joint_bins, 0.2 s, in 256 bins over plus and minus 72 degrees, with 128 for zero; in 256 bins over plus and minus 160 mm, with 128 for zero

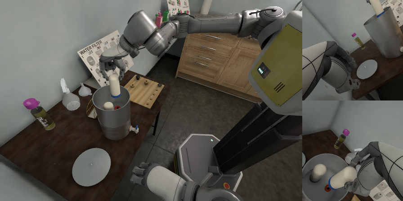R joints 74 30 -61 92 42 -90 77, 749 -29 340, 0 0 -100, 99 -12 0, 21, tips 14 24 134, 24 73 136, 7 49 68, -11 46 60. L joints 21 79 -50 121 9 -23 66, 595 318 223, 34 -16 -93, -84 40 -38, 28, tips 15 -28 134, 25 -73 135, 7 -73 135, -11 -74 131. Torso joints 784. Base. Camera 624 433 710, -6 -68 -73, -100 0 9

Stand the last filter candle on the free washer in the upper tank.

123 126 125 126 123 132 129 15 129 126 130 128 129 130 128 128 128 128 128 128 128 128 128 128 128 128 128 71 128 128 128 128 128 128 128 128 128 128 128 128 128 128 128 128
